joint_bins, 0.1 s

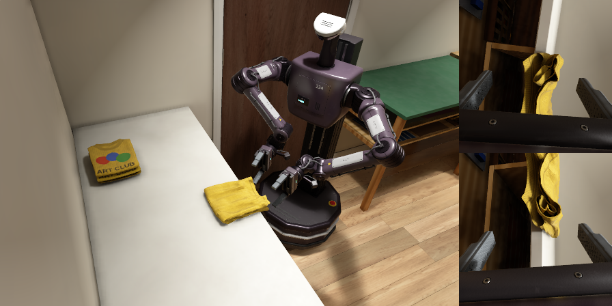R joints 101 0 -131 110 -72 -82 115, 535 8 801, 97 20 -17, 16 3 99, 108. L joints 82 44 -132 114 62 -60 -29, 583 150 801, 98 -2 -20, 19 -2 98, 110. Torso joints 552. Base. Camera 1422 605 1753, -60 -50 -62, -66 75 3

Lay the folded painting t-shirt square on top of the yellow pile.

128 125 124 126 130 126 129 252 120 122 131 120 143 129 116 254 129 128 128 128
